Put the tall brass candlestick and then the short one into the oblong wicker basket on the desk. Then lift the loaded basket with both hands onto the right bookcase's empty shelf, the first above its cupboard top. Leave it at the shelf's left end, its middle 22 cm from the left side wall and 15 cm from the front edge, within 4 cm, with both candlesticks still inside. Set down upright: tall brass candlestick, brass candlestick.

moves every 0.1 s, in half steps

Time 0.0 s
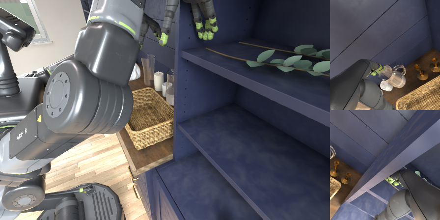C535 R513520362500600500588500548096t515488623i521606624m504606625r487607622l472604602e473530302 L485545448500600500412500452096t515512623i521394624m504394625r487393622l472396602e415555458

R496498501 L498498501r500501500
L507510498t500494501i500506501m500506500r500506500l500504502e499502502
L521526494498504499500t500489501i500511501m500512500r500512500l500509504e496504507
L540550491498508499500t500489501i500512501m500512500r500512500e492510512
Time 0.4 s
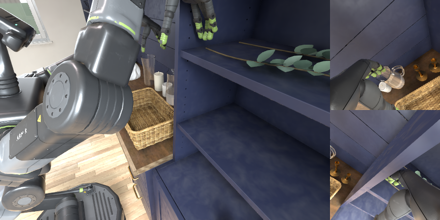C535 R513520362500600500588500548096t515488623i521606624m504606625r487607622l472604602e473530302 L488549447500600499412499453086t515504624i521403626m504402625r487402622l472402605e415555458

L554568487497512497500t500488500i500512500m500512500r500512500e497512512
L563580485495514496500t500491500i500507500r500506500l501505503e502520507
L567582484495516496500t500490500m500503500r500505500l501506503e511530497
L567586484495516496500t500498500m500502500l501508503e522544488
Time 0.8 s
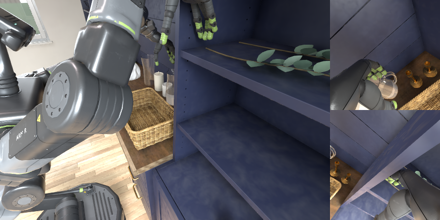C535 R513520362500600500588500548096t515488623i521606624m504606625r487607622l472604602e473530302 L500563445500600497408499461067t515494624i521412626m504411625r488410622l472407608e415559459

L568586483493518496500t500498500i500501500m500501500r500505500e526546483
L565586484495516496500t500486499i500508500m500505500e525544478
L561584485495514496500t500498500i500502500m500503500r500502500e527544473
L555578485497512497500t500494500i500503500m500503500r500501500
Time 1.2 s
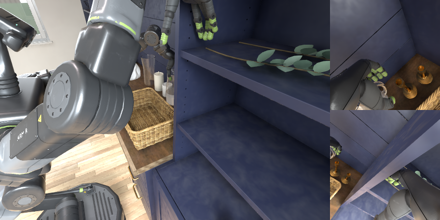C535 R513520362500600500588500548096t515488623i521606624m504606625r487607622l472604602e473530302 L516584441501600492404499473055t515486624i521416626m504414625r488415622l473413610e421568455

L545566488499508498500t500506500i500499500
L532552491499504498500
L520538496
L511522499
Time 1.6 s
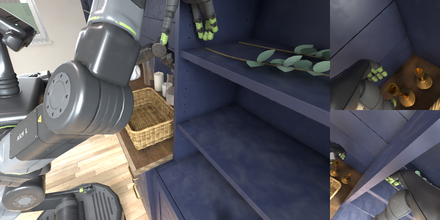C535 R513520361500600500588500548096t515488623i521606624m504606625r487607622l472604602e473530302 L522594439502600491403499476059t515490624i521416626m504415625r488415622l473413610e424573450

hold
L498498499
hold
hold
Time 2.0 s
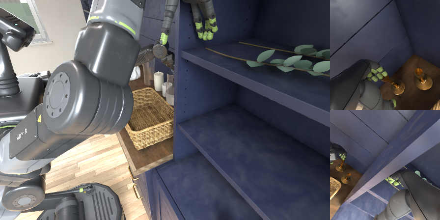C535 R513520361500600500588500548096t515488623i521606624m504606625r487607622l472604602e473530302 L523595439502600491403500476059t515490624i521416626m504415625r488415622l473413610e425573449

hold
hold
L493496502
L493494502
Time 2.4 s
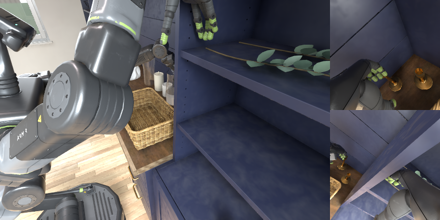C535 R513520361500600500588500548096t515488623i521606624m504606625r487607622l472604602e473530302 L522594439502600492403500476059t515490624i521416626m504415625r488415622l473413610e424573449

hold
hold
hold
L503494503507508496500t500496500i500504500m500505500r500505500l500504500
L509492505516518494500
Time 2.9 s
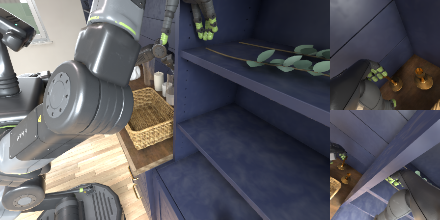C535 R513520361500600500588500548096t515488623i521606624m504606625r487607622l472604602e473530302 L523594439503600493402501478058t515490624i521417626m504416625r488416622l473414610e424573449

L513492506525528493500t500498500i500500499m500501500l499504499
L515492506532534491500t500492500i500503500m500501500
L514494508537536488500t500499500i500502500m500501500
L514496508537538488500t500495500i500504500m500503500
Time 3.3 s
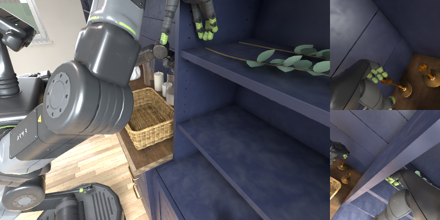C535 R513520361500600500588500548096t515488623i521606624m504606625r487607622l472604602e473530302 L526593441508599510400508498050t515484624i521419625m504419625r488420622l472418609e425573449

L512498508537538488500t500502500i500501500m500501500
L510498507537538488500t500502500
L510500507535538487500i500499500
L510504507535538487500
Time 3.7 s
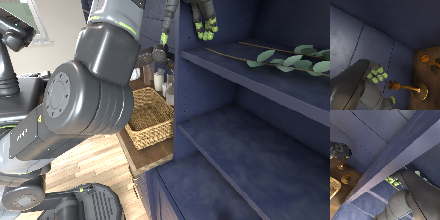C535 R513520361500600500588500548096t515488623i521606624m504606625r487607622l472604602e473530302 L530592443525591534406514532049t515485624i521421625m504420625r488420622l472418609e424575451

L510506509537538488500
L510506509536538490500
L510506509534538489500e492508512
L509510511533536489500
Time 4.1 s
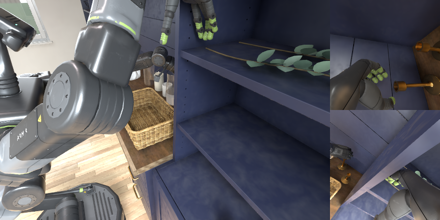C535 R513520361500600500588500548096t515488623i521606624m504606625r487607622l472604602e473530302 L534594445543577547420509560050t515486624i521421625m504420625r488420622l472418609e422578454

L509512511530530490500
L510512509523524492500
L508510509516518494500
L506510508509510497500
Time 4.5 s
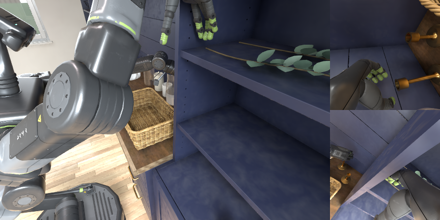C535 R513520362500600500588500548096t515488623i521606624m504606625r487607622l472604602e473530302 L537596448557565550433501574050t515486624i521421625m504420625r488420622l472418609e421580455

hold
L500500500
hold
hold
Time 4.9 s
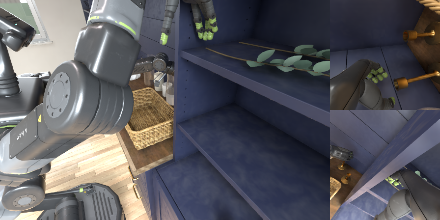C535 R513520361500600500588500548096t515488623i521606624m504606625r487607622l472604602e473530302 L538597448558564550434500575050t515486624i521421625m504420625r488420622l472418609e421581455

L501514504500502500500t500497500i500503500m500503500r500503500l500505500
L507530506t500495500i500505500m500505500r500505500l500507500
R498498501 L505538506500500500500m500505500r500505500l501507500
L502534501t500496500i500505500m500505500r500505500l501507500
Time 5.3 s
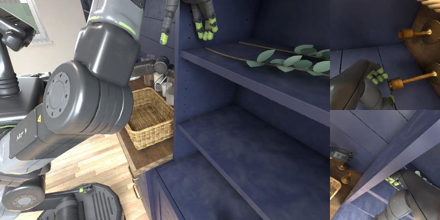C535 R513520361500600500588500548096t515488623i521606624m504606625r487607622l472604602e473530302 L540602449558564550435500576042t515482624i521425625m504425625r488424622l472425609e421583454

L498530499t500496500i500505500m500505500r500505500l500506500
L498520499i500505500m500505500r500505500l500506500
L496510501t500496500i500505500m500505500r500505500l500505500
Lt500496500i500505500m500505500r500505500l500505500
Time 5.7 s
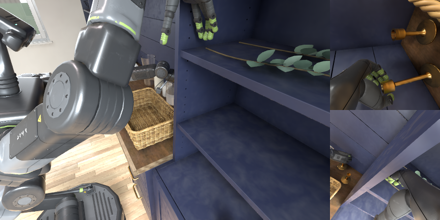C535 R513520361500600500588500548096t515488623i521606624m504606625r487607622l472604602e473530302 L540608449558564550435500576032t515478624i521430625m504430625r488430622l472432609e421586454

Lt500496500i500499500m500505500r500505500l500504500
Lt500496500i500498500m500505500r500505500l500504500
Li500503499m500501499r500505500l500501500
Lt501488497i500509498m500504498
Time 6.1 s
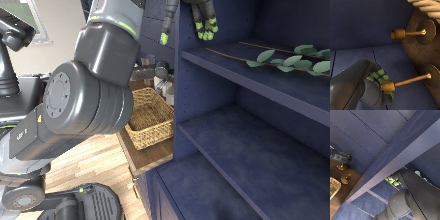C535 R513520361500600500588500548096t515488623i521606624m504606625r487607622l472604602e473530302 L540608449558564550435500576028t515475625i521431625m504433626r488436622l472436609e421586454

Lt502480494i500513497m500506497
Lt502479493m500507497
Lt501479494i499513497m500509497r500501500l500501500
Lt500487497i499510498m500508498
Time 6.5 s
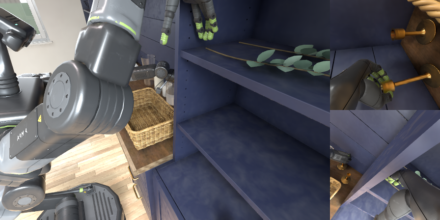C535 R513520362500600500588500548096t515488623i521606624m504606625r487607622l472604602e473530302 L540608449558564550435500576025t516472624i521432625m504432626r488438622l472436609e421586454

hold
hold
L492478498t501486496m501507497
L489458495
L484432491t500484495
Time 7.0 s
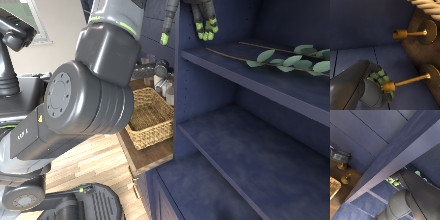C535 R513520362500600500588500548096t515488623i521606624m504606625r487607622l472604602e473530302 L539604449558564550435500576025t516474624i521433625m504434626r488439622l472437609e421585455

L477418487t500482494i500511497
L467406484t500480494i500512497m500507497e491454516
L460402480t500479493m500508497
L451404475i499513496
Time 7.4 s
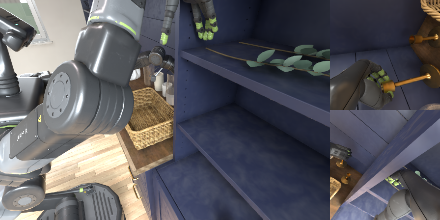C535 R513520361500600500588500548096t515488623i521606624m504606625r487607622l472604602e473530302 L533587445558564550435500576025t516473624i522433626m504433626r488439622l472437609e419576458

L442410470t500480494
L431422465
L425432459
L416448454500502500500e471476529
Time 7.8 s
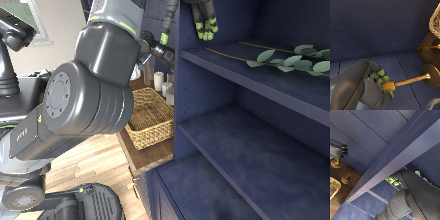C535 R513520361500600500588500548096t515488623i521606624m504606625r487607622l472604602e473530302 L520571438558564550435500576025t516473624i521433625m504433626r488439622l472437609e414570464

L410458450e468480530
L407470449e471486527
L407480449499502502500e475490522
L405486447e475490520
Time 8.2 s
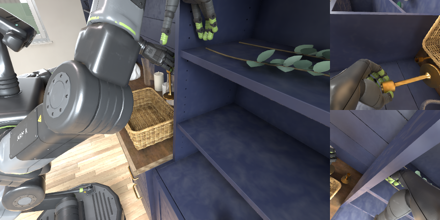C535 R513520362500600500588500548096t515488623i521606624m504606625r487607622l472604602e473530302 L502565428559564549436500577025t516473624i521433625m504433626r488439622l472437609e408567470

L405492447e478490517
L405502447e481494515
L405510447499502502500e484496512
L407522449e486502512
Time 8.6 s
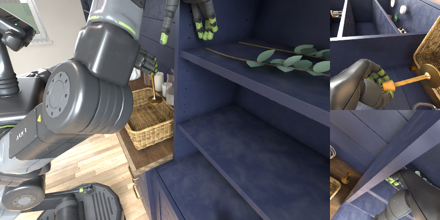C535 R513520362500600500588500548096t515488623i521606624m504606625r487607622l472604602e473530302 L482565417560564549437500577025t516473624i521433625m504433626r488439622l472437609e403565473

L414538452e493510508
L434564462t499480494e495524511
L455584474e497542510
L473596486e497558510
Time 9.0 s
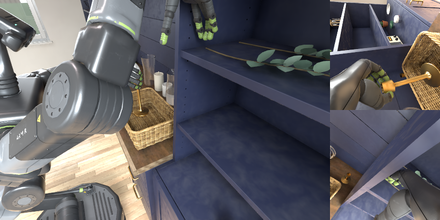C535 R513520361500600500588500548096t515488623i521606624m504606625r487607622l472604602e473530302 L468578409560564549437500578025t516473624i521433625m504433626r488439622l472437609e402569475

L485592494500502500500e493562508
L492586498e489558507
L494576498e490550505
L494560498
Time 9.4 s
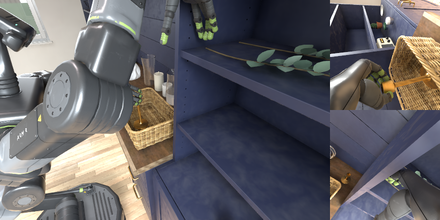C535 R513520362500600500588500548096t515488623i521606624m504606625r487607622l472604602e473530302 L466596408560564548437500578025t515473624i521433625m504433626r488439622l472437609e400581476

L496548499
L498536499
L498524499
L498512499
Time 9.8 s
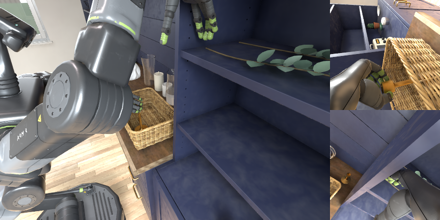C535 R513520362500600500588500548096t515488623i521606624m504606625r487607622l472604602e473530302 L466605408560564548438500578025t515473624i521433625m504433626r488439622l472437609e399587477

hold
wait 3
Lt500485496i499509498m501507498
Lt500495499i500503499m500502499
L496500499t500501500i500499500m500499500r500499500
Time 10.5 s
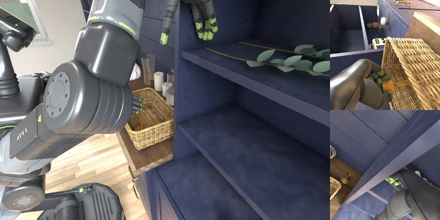C535 R513520362500600500588500548096t515488623i521606624m504606625r487607622l472604602e473530302 L466605408560564548438500578026t515474624i521433625m504433626r488439622l472437609e399588477

Lt500501500i500499500m500499500r500498500l500498500
Lt500501500i500498500m500498500r500497500l500497500
Lt500502500i500497500m500498500r500497500l500496500
Lt500505500i500494500m500494500r500493500l500493500
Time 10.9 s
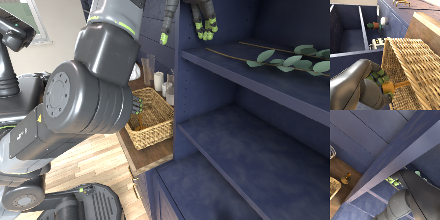C535 R513520362500600500588500548096t515488623i521606624m504606625r487607622l472604602e473530302 L466606408560564548438500578030t515476624i521431625m504431626r488436622l472434609e399588477

Lt500511500i500490500m500490500r500486500l500485500
Lt500514500i500486500m500486499r500481500l500484501
Li500490500r500485500l501489500
hold
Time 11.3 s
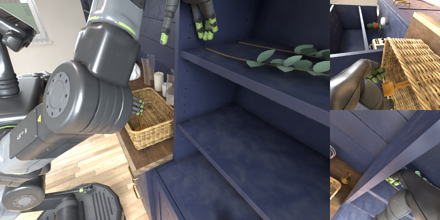C535 R513520362500600500588500548096t515488623i521606624m504606625r487607622l472604602e473530302 L466606408560564548438500578057t514489624i521417626m504417625r488418622l472417610e399588477

Ll500496500
hold
hold
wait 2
L498496501
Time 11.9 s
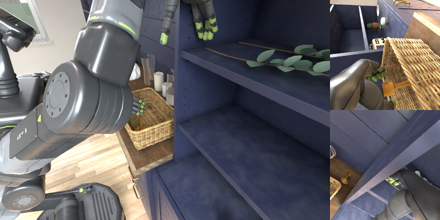C535 R513520362500600500588500548096t515488623i521606624m504606625r487607622l472604602e473530302 L466606408560564548438500578060t514491624i521416625m504415625r488415622l472413610e399588477

L498494501
L498488501
L500470500
L502450501
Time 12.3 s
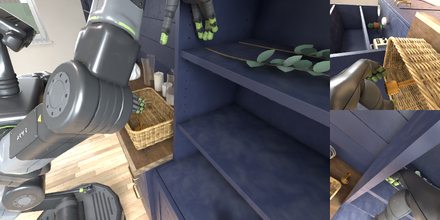C535 R513520362500600500588500548096t515488623i521606624m504606625r487607622l472604602e473530302 L466602408560564548438500578060t514491624i521416625m504415625r488415622l472413610e399586477

L516426501
L536414504496496501500
L564426509480482503500
L584450512466468502500e538484470
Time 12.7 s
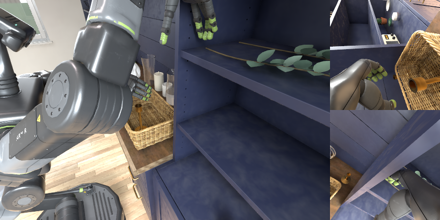C535 R513520362500600500588500548096t515488623i521606624m504606625r487607622l472604602e473530302 L474588409557567547434503575060t514491624i521416625m504415625r488415622l472413610e404578474

L590470512455460503500
L582480512453456503500
L574490511451454502500
L567492514451454502500
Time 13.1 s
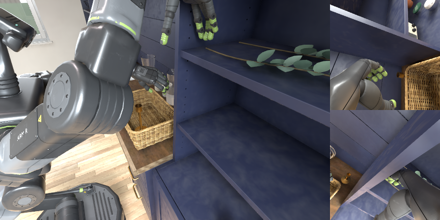C535 R513520362500600500588500548096t515488623i521606624m504606625r487607622l472604602e473530302 L493584411539585535412522542060t514491624i521416625m504415625r488415622l472413610e412578466

L565498513453456503500
L563498512453456503500
L561504514453456503500
L558506515453456503500
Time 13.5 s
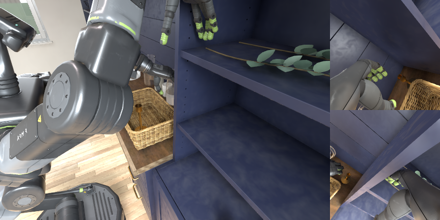C535 R513520361500600500588500548096t515488623i521606624m504606625r487607622l472604602e473530302 L506585413527595514404527504060t514491624i521416625m504415625r488415622l472413610e419581458

L559510513453456503500e526508462
L559514513453454503500e525506459
L561520514453454503500e526508455
L561528514453456503500e523512457
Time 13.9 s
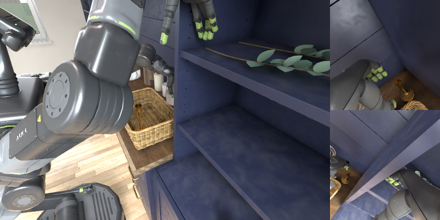C535 R513520361500600500588500548096t515488623i521606624m504606625r487607622l472604602e473530302 L519589414523597489408517464060t514491624i521416625m504415625r488415622l472413610e424583449

L562542514453456503500e521512456
L561552514455460503500e517500463
L553558512466468500500e512492474
L541556510479480500500e510490482
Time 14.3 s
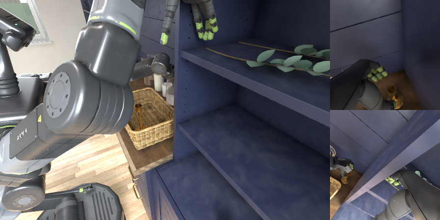C535 R513520361500600500588500548096t515488623i521606624m504606625r487607622l472604602e473530302 L532600416525592469420501439060t514491624i521416625m504415625r488415622l472413610e428583442

L527546506e505492489
L515532505499496498500e504494493
L506514502501498498500e501496496
hold
